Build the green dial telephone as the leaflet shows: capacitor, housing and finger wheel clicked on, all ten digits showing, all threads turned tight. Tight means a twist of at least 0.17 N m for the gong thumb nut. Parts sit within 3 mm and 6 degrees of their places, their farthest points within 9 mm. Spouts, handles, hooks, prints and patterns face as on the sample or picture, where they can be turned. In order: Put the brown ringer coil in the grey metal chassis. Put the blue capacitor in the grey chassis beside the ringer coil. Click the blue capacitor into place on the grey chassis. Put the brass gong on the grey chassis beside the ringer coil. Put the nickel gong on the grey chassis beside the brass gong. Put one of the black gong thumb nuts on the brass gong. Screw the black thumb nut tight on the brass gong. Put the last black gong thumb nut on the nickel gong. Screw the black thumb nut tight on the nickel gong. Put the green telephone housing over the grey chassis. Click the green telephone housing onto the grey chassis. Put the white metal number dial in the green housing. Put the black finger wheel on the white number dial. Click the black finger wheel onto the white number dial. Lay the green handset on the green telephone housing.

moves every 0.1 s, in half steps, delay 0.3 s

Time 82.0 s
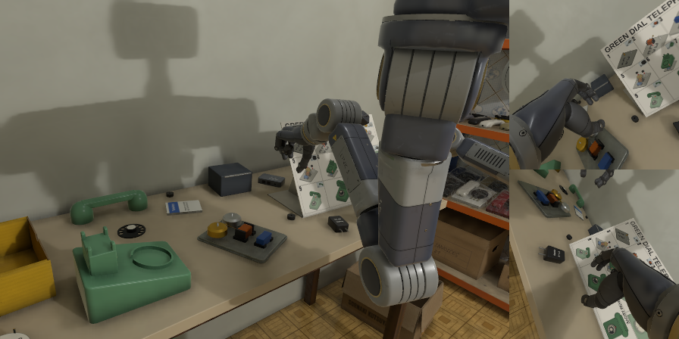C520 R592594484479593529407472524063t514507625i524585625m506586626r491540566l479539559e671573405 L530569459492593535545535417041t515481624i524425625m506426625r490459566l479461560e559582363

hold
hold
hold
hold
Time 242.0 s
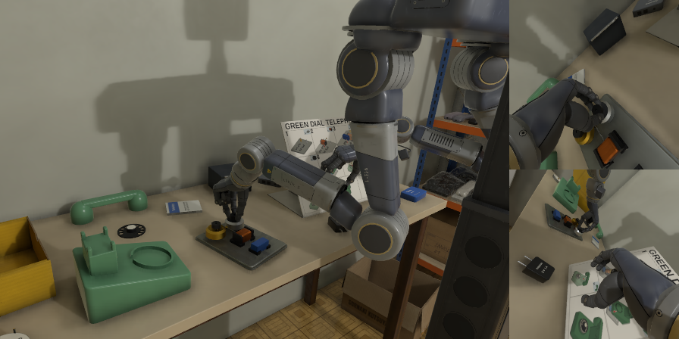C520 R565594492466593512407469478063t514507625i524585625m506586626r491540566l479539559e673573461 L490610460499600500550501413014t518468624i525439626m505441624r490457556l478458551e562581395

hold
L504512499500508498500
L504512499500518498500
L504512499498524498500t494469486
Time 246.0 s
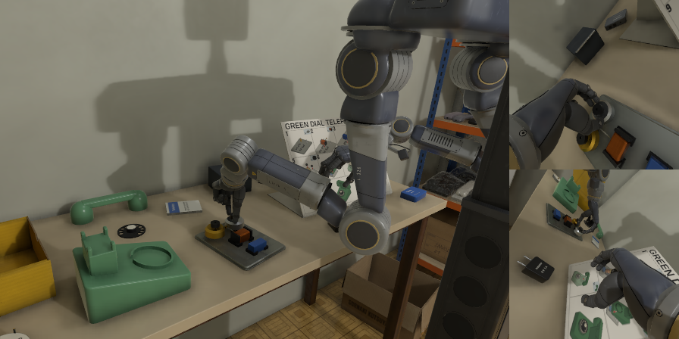C520 R565594492466593512407469478063t514507625i524585625m506586626r491540566l479539559e673573461 L490610460500600501524501403031t515476624i524430625m506430625r490459565l478461559e558582400

L504484497498506500500
L504470499498508500500r500501501
L502462500
L502462498
L502476498
L502492498
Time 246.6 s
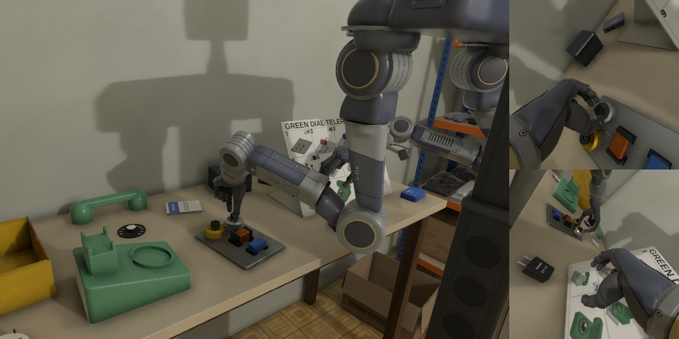C520 R565594492466593512407469478063t514507625i524585625m506586626r491540566l479539559e673573461 L490605460500600500520500402031t515476624i524430625m506430625r490460566l478461559e555582402

hold
hold
L502478498t500508500i500492500m500492500
L499458494502496502500t500517500i500483500m500483500
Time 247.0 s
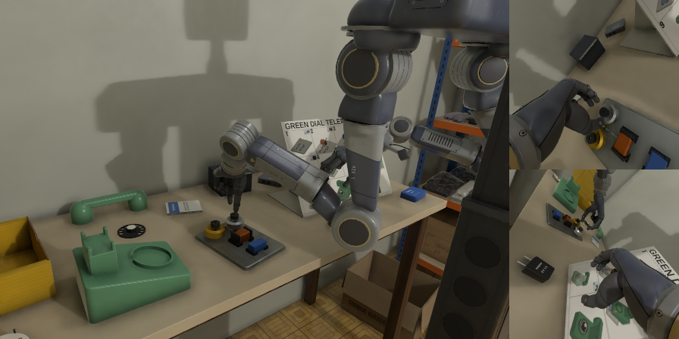C520 R565594492466593512407469478063t514507625i524585625m506586626r491540566l479539559e673573461 L490601460500600500520500402031t515476624i524430625m506430625r490460566l478461559e554582403

L489462484505488507500t500519500i500481500m500481500
L480478471510480510500t500514500
L477490466512474512500
L477498466513474514500
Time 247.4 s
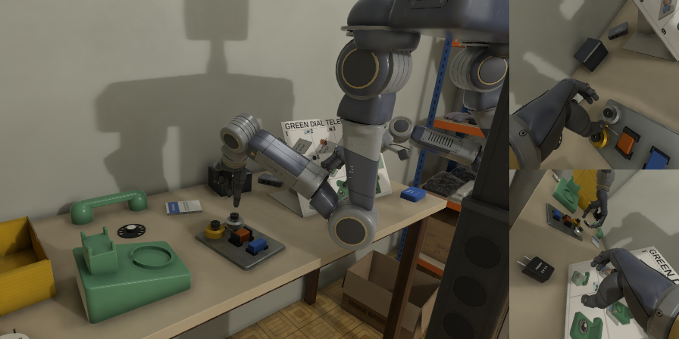C520 R565594492466593512407469478063t514507625i524585625m506586626r491540566l479539559e673573461 L489595458497600502525502403059t515490625i524416626m506416625r490460566l478461559e554582404

L475500464513474514500
L473500464513472514500
L473500464513472514500
L475502464510472512500
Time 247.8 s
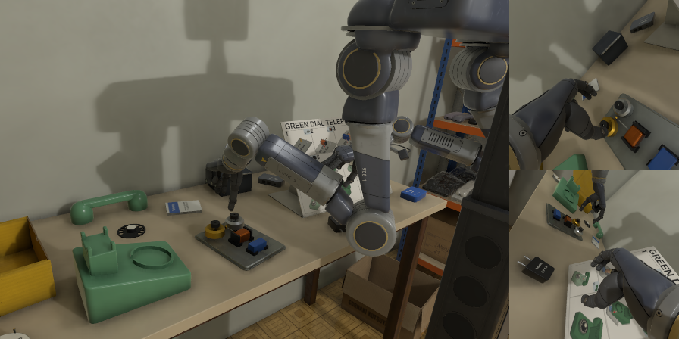C520 R565594492466593512407469478063t514507625i524585625m506586626r491540566l479539559e673573461 L483594451486599510542515411072t515497625i524410626m506410625r490460566l478461559e562581397

L473502462510472510500
L470500461510470508500
L468500461509468506500
L468500461507468507500
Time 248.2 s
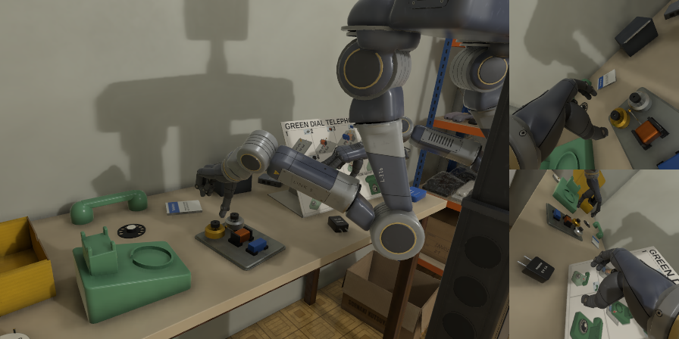C520 R565594492466593512407469478063t514507625i524585625m506586626r491540566l479539559e672573461 L477594444476596513557525422072t515497625i524410626m506410625r490460566l478461559e569579393

L468502459507468505500
L466502459506468501500
L466500459504470499500
L469500463504472499500
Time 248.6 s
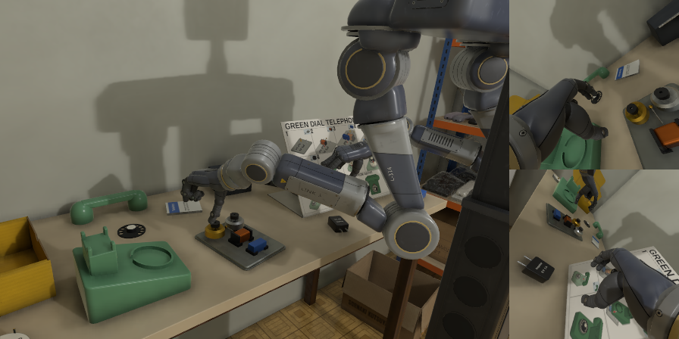C520 R565594492466593512407469478063t514507625i524585625m506586626r491540566l479539559e672573461 L469594435467594513574534442072t515497625i524410626m506410625r490460566l478461559e574577391

L474500470504476501500
L484500481502484502500
L494498489500492500500
L499498496
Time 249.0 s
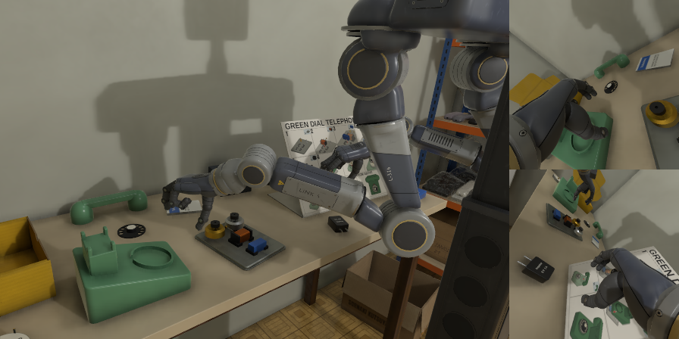C520 R565594492466593512407469478063t514507625i524585625m506586626r491540566l479539559e673573461 L462594427466593509585535461072t515497625i524410626m506410625r490460566l478461559e573578394

hold
hold
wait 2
L500500500
hold
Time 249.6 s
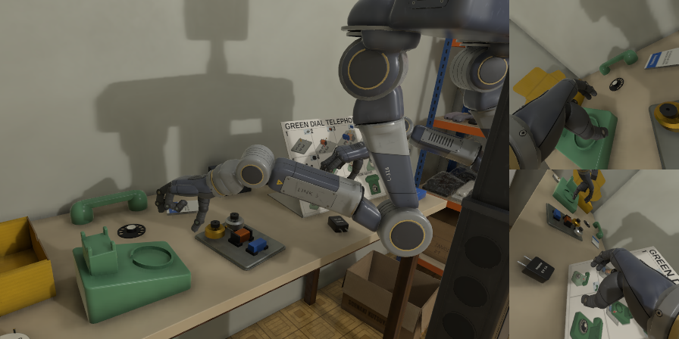C520 R565594492466593512407469478063t514507625i524585625m506586626r491540566l479539559e673573461 L460595425465593508586535464072t515497625i524410626m506410625r490460566l478461559e572579395

hold
L502500500
hold
L502498500
R502490498e500492500 L502488500e498492500
R502474498e500476500 L500474500e498476500
R502460500e498464500 L500460498e498464502
R500450500e496462501 L502450498e496460503
R500452498e496462501 L502452500e498460500
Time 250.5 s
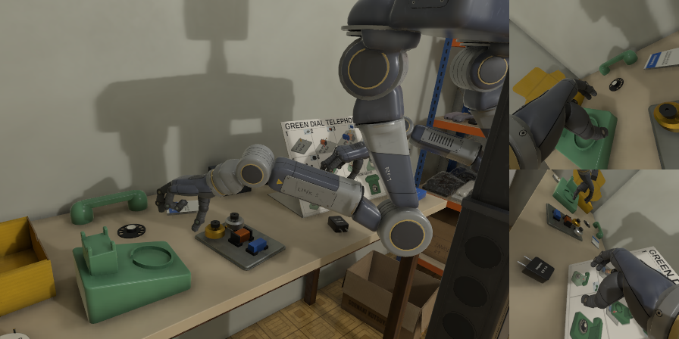C520 R565592492466593512407469478063t514507625i524585625m506586626r491540566l479539559e672570461 L461593426465593508586535464072t515497625i524410626m506410625r490460566l478461559e572576395

R502458498e500460500 L502460500e500460500
R502462500e500460500 L502462498e500460500
R502460500e500460500 L502460498e500460500
R502466498e502458500 L502466498e502460500
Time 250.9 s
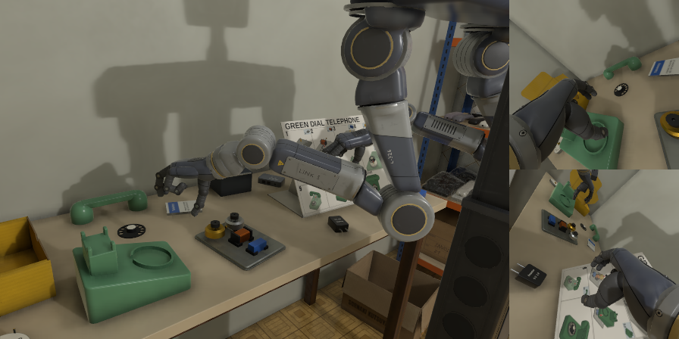C520 R565583492466593512407469478063t514507625i524585625m506586626r491540566l479539559e672564461 L460583426465593508586535464072t515497625i524410626m506410625r490460566l478461559e572570395

R502482498e506466499 L502480500e504466497
R502496500e504484499
hold
hold
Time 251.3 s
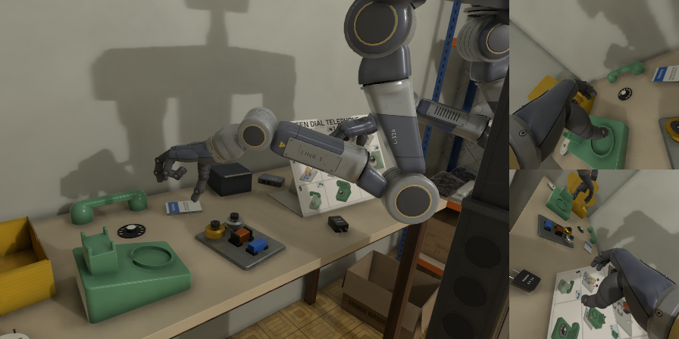C520 R565574492466593512407469478063t514507625i524585625m506586626r491540566l479539559e672553461 L460575425465593508586535464072t515497625i524410626m506410625r490460566l478461559e572559395

L500498498
L500498498
L495498493502496500500
L487498484504488499500
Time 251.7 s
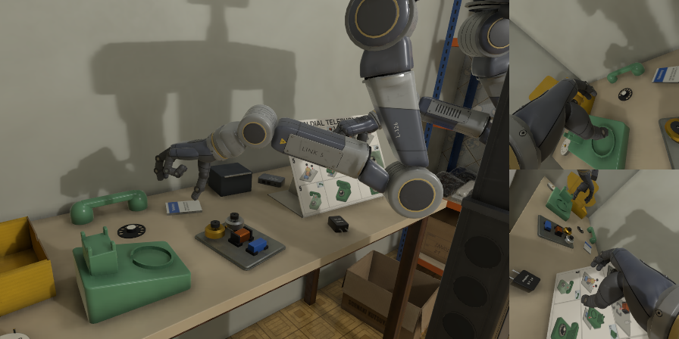C520 R565574492466593512407469478063t514507625i524585625m506586626r491540566l479539559e673553461 L461575426465593508586535464072t515497625i524410626m506410625r490460566l478461559e572559395

L477500474504480499500
L469500465506472499500
L464500460506468499500
L462500458506466499500
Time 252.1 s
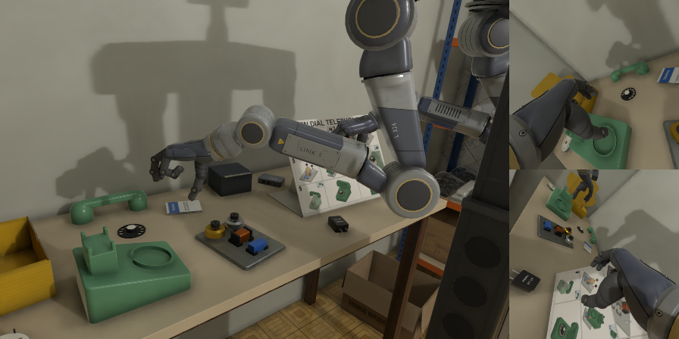C520 R565574492466593512407469478063t514507625i524585625m506586626r491540566l479539559e673553461 L457575422465593507589535472072t515497625i524410626m506410625r490460566l478461559e571560396

L462500458506466499500
L464498458504466497500
L464500458503466495500
L462500460501466496500
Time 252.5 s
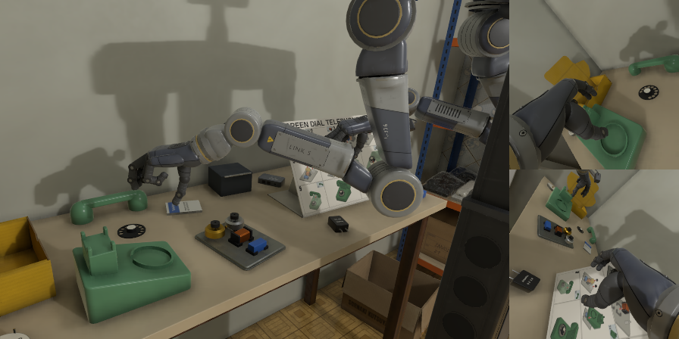C520 R565574492466593512407469478063t514507625i524585625m506586626r491540566l479539559e673553461 L450575414465594503593535494072t515497625i524410626m506410625r490460566l478461559e566561399

L462498460501466496500
L465498462501468496500
L465498462499468494500
L465498462499466494500
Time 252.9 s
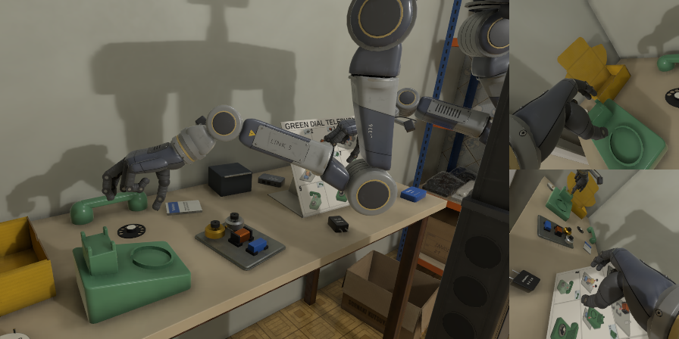C520 R565574492466593512407469478063t514507625i524585625m506586626r491540566l479539559e673553461 L440575404469595496592531523072t515497625i524410626m506410625r490460566l478461559e554563405

L465506464499468494500
L470522467499472494500
L480534477499480496500
L492538489500490498500
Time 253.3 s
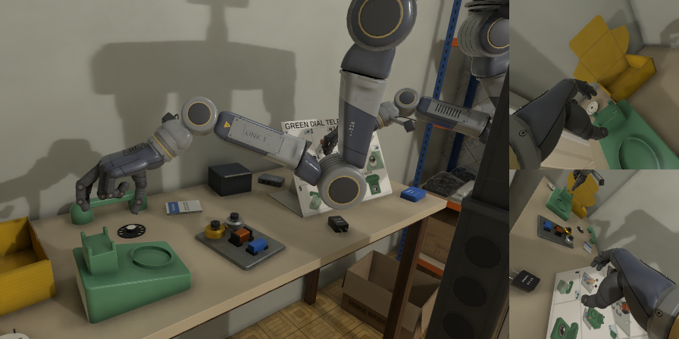C520 R565574492466593512407469478063t514507625i524585625m506586626r491540566l479539559e673553461 L432576396475596489585527545072t515497625i524410626m506410625r490460566l478461559e541562410

L501530496
hold
hold
hold
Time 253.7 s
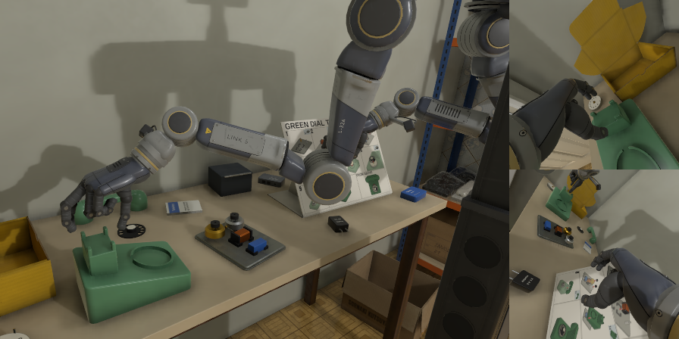C520 R565574492466593512407469478063t514507625i524585625m506586626r491540566l479539559e673553461 L429584392479597486581525553072t515497625i524410626m506410625r490460566l478461559e538561411

hold
L500512500t500496500i500504500m500505500
L498524500
L500530500t500496500i500504500m500505500
L502530500t500499500i499500500m500501500
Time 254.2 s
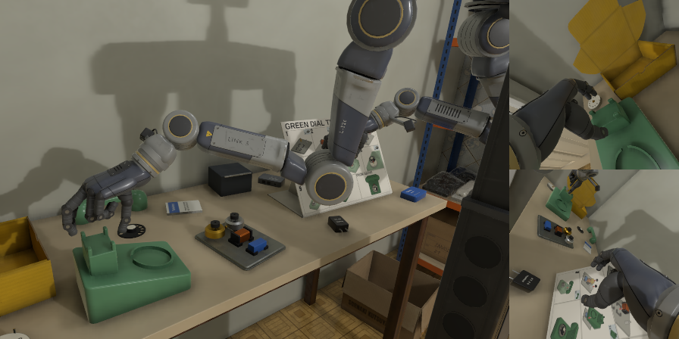C520 R565574492466593512407469478063t514507625i524585625m506586626r491540566l479539559e673553461 L429584392479597486581525553072t515497625i524410626m506410625r490460566l478461559e538561411

L504530499t500490500i499505500m500505500r500499499l501499499
L502526500t500498500i500502500m500501500r500499500l501500500
L502522500500500502500t500490500i500506500m500506500r500500499l500500499
L502518498t500503500i500499500m500498500r500500501l500500501
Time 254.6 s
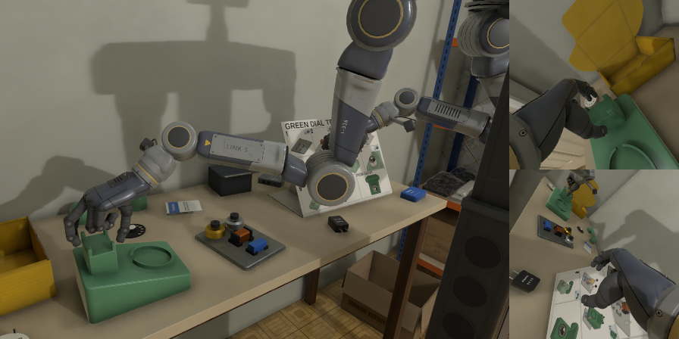C520 R565574492466593512407469478063t514507625i524585625m506586626r491540566l479539559e673553461 L429591393479597486581525553064t515493625i524414626m506415625r490460566l478461559e539562411

L502510498
Lm500497500
hold
Lt500496500i500504500m500504500
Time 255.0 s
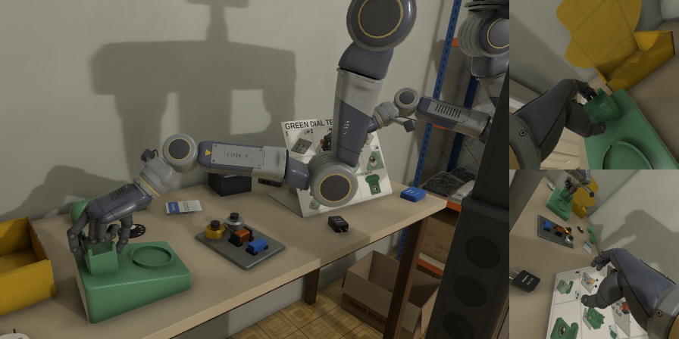C520 R565574492466593512407469478063t514507625i524585625m506586626r491540566l479539559e673553461 L429596392478597486581526553054t515487625i524418626m506418625r490460566l479461559e540562411

Lt500489500i500511500m500512500
Lt500488500i500512500m500512500
Lt500500499i500500499m499500500
Lt501491498i500502499m500502499r500500498l500500499
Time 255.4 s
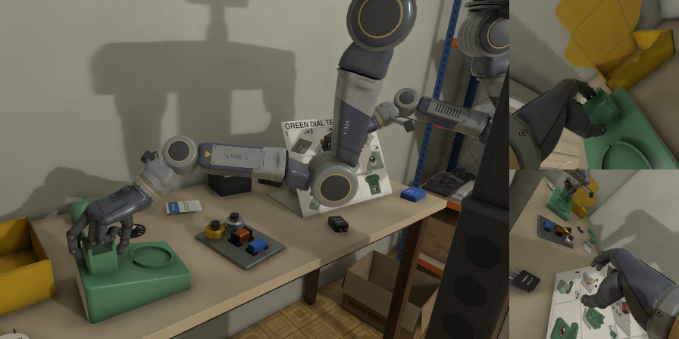C520 R565574492466593512407469478063t514507625i524585625m506586626r491540566l479539559e673553461 L429596392478597486581526553052t515487625i523420626m506420625r490459567l479461560e540562411

Lt502474494i499509498m500509497r500500497l500500497
Lt503462489i498518497m500517495l501500497
Lm499517494r500500497
Lt503463488i498522495m499521493r500500497l501499497
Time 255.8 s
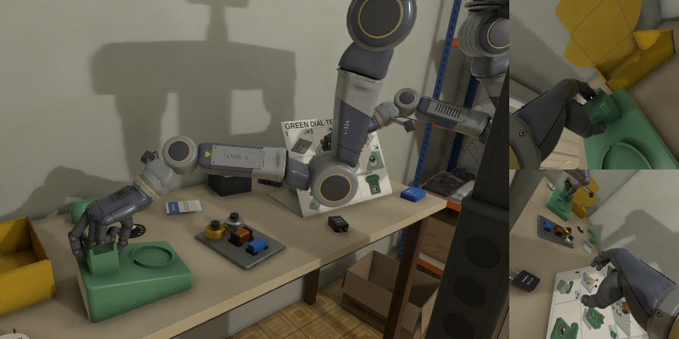C520 R565574492466593512407469478063t514507625i524585625m506586626r491540566l479539559e673553461 L429597392478597486581526553046t515483624i524422625m506422625r490460565l479461559e540562411

hold
Lr500500497
Lt504462487r500500497l500500498
hold
Lr500499497l500500498
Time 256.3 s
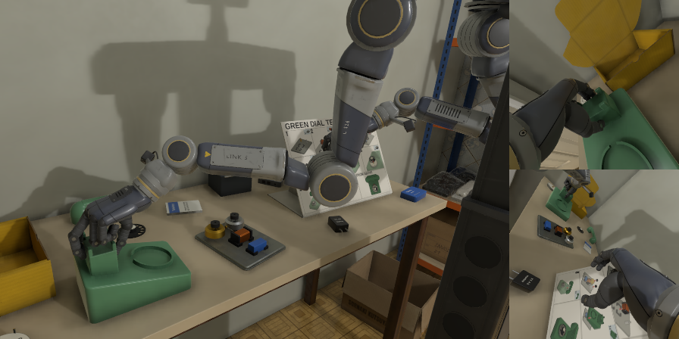C520 R565574492466593512407469478063t514507625i524585625m506586626r491540566l479539559e673553461 L429596392479597487581525553043t515482624i523423625m506423625r490460561l479460555e540562411

hold
hold
L502496500r499499498l500499499
hold
hold
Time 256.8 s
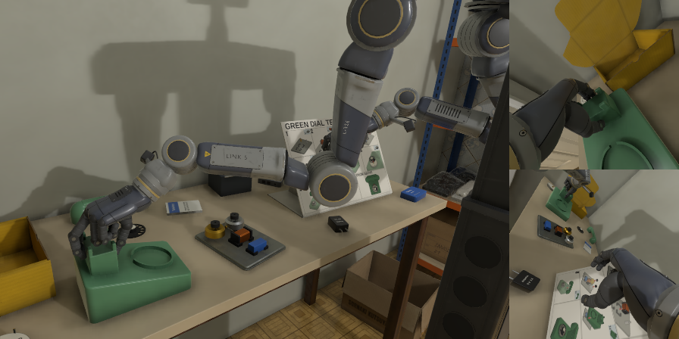C520 R565574492466593512407469478063t514507625i524585625m506586626r491540566l479539559e673553461 L429596392479597487581525553043t515481624i523423625m506423625r491459557l479460552e540562411

hold
L504476499
L509456502498504502500
L518456509498516502500
L529468515498526502500
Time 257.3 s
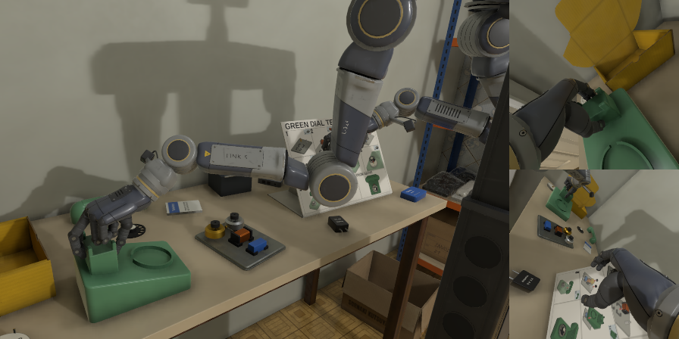C520 R565574492466593512407469478063t514507625i524585625m506586626r491540566l479539559e673553461 L429596392479597487581525553043t515482624i523423625m506424625r490458556l478459551e540562411

L534476518497532505500
L536484520497534505500
L536490518497534505500
L534490518499534504500t503462487i499519496m500518494r500499500l500499499
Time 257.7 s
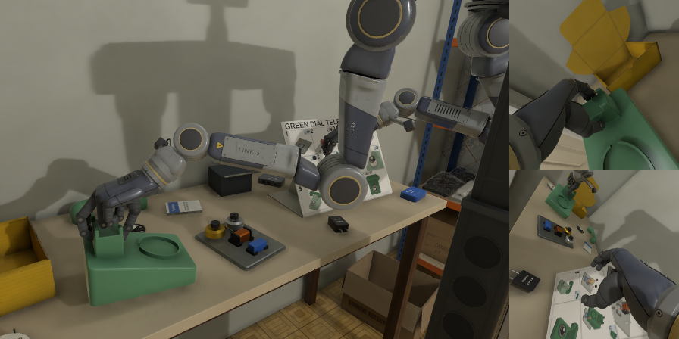C520 R565574492466593512407470478063t514507625i524585625m506586626r491540566l479539559e673553461 L434588396474596489588528538043t516482624i523424625m506424625r490458556l478459551e547563408

L534490518498534502500
L536490518496532503500
L536490518496532503500
L536490518498534500500t502463488
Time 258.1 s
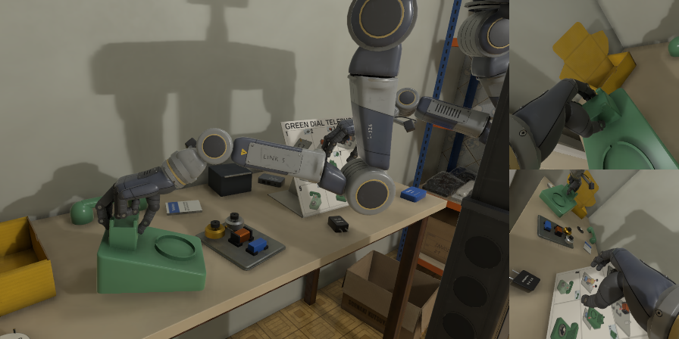C520 R565574492466593512407470478063t514507625i524585625m506586626r491540566l479539559e673553461 L441586400469595494594531512043t515482624i524424625m507424625r490458556l478458551e558562404

L534490518498534498500
L534490518498534498500
L534490520497534496500
L532490521497534496500t503464489i498517497m499517495
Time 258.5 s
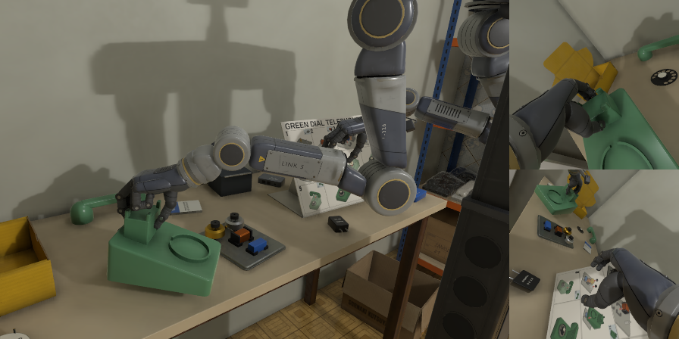C520 R565574492466593512407469478063t514507625i524585625m506586626r491540566l479539559e673553461 L449584405467595500594532488043t515482624i524424625m507424625r490457556l478458551e565561402

L532490519497534494500
L532490519497534492500
L532488519497534494500t504465489
L532488519497534494500
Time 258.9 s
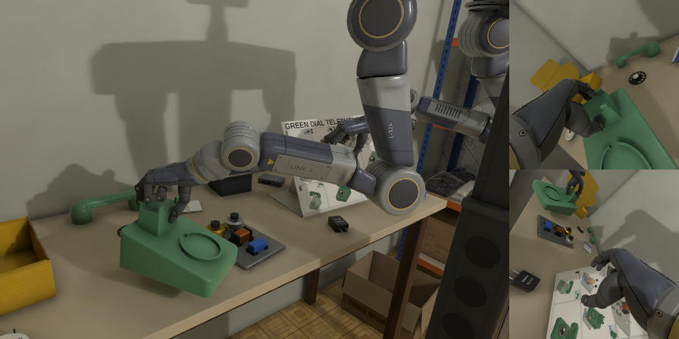C520 R565574492466593512407469478063t514507625i524585625m506586626r491540566l479539559e673553461 L456582410471595506588529463043t515482624i524424625m507424625r490457556l478458551e567561401

L532490519495532493500
L532492519495532493500t503466489m499516495
L525492514497526494500
L518494509499516496500
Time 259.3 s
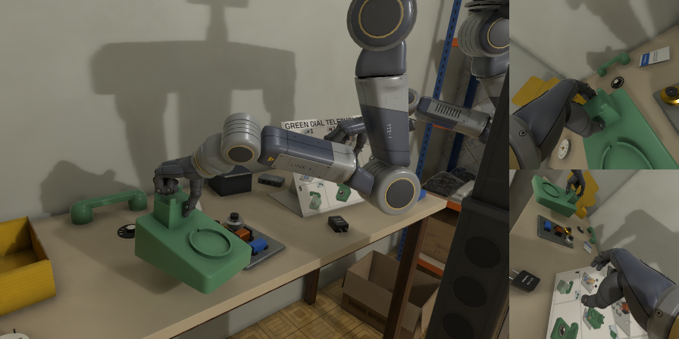C520 R565574492466593512407469478063t514507625i524585625m506586626r491540566l479539559e673553461 L463580414477597509577524440043t516483624i524424625m507424625r490457556l478458551e564561402

L509496504500508498500
hold
L502498498500500498500
hold
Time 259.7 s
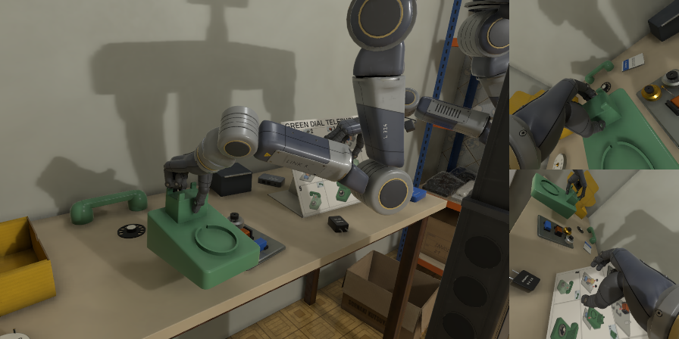C520 R565574492466593512407469478063t514507625i524585625m506586626r491540566l479539559e673553461 L467580417481598511568521430043t516483624i524424625m506424625r490457556l478458551e562562403

hold
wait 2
L511492518
L522486541
L530486564500500498500
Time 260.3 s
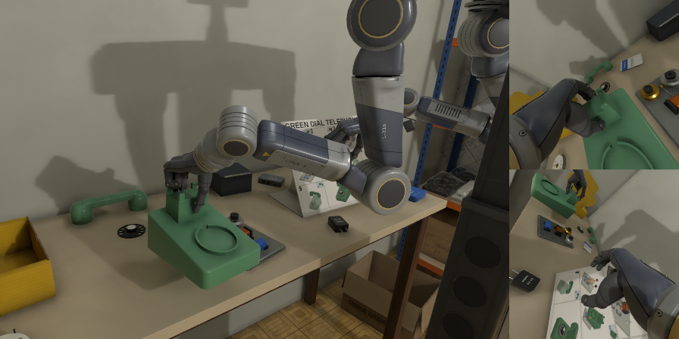C520 R565574492466593512407469478063t514507625i524585625m506586626r491540566l479539559e673553461 L467580417482598511568520430043t516483624i524424625m506424625r490457556l478458551e561562403

L537488581499500496500
L543490588
L543494590500502498500
L541498590
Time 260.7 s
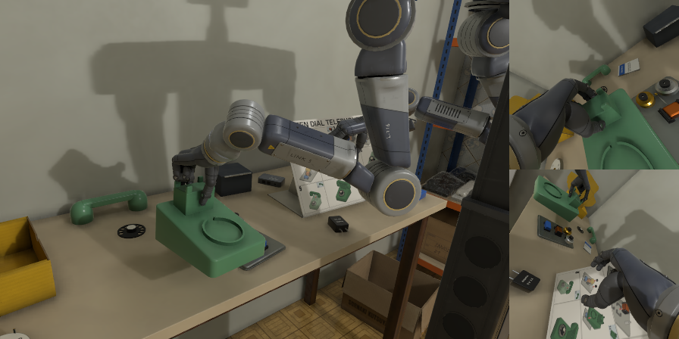C520 R565574492466593512407469478063t514507625i524585625m506586626r491540566l479539559e673553461 L471578428483598510568519430043t516483624i524424625m506424625r490457556l478458551e568560398

L538498587500500498500
L533502571502500498500
L526510552502500498500
L515524528
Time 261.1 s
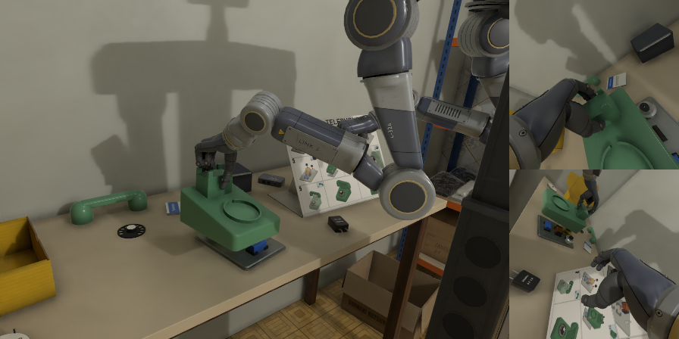C520 R565574492466593512407469478063t514507625i524585625m506586626r491540566l479539559e673553461 L481577448485598510568518429043t516483624i524424625m506424625r490457556l478458551e569559393

L505534507
L502540498
L501538496
L502534498
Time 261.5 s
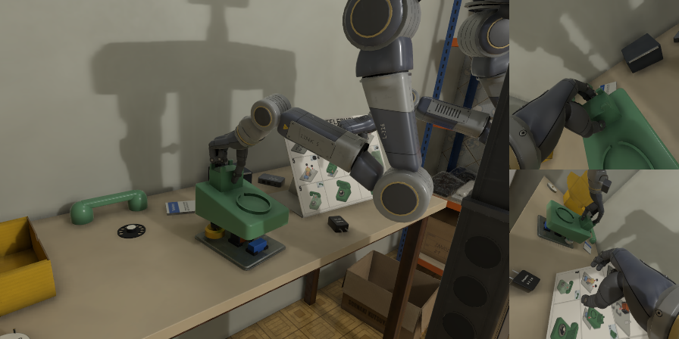C520 R565574492466593512407469478063t514507625i524585625m506586626r491540566l479539559e673553461 L485580458486598510568517429043t516483624i524424625m506424625r490457556l478458551e569559391

L502530498
L502516498
hold
hold
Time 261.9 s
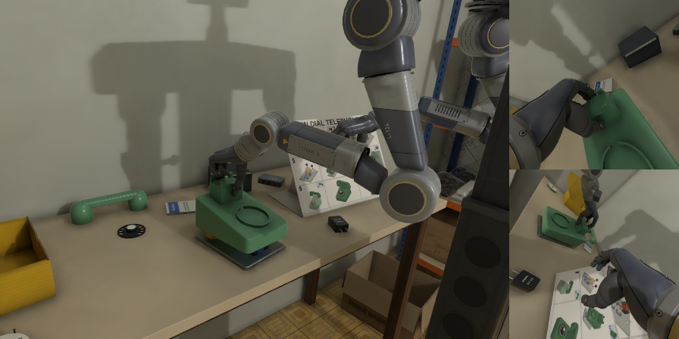C520 R565574492466593512407469478063t514507625i524585625m506586626r491540566l479539559e673553461 L485589458486598510568517429043t516483624i524424625m506424625r490457556l478458551e571558389

Lt502465489
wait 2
L502500498
L500502498500502498500
L500504498
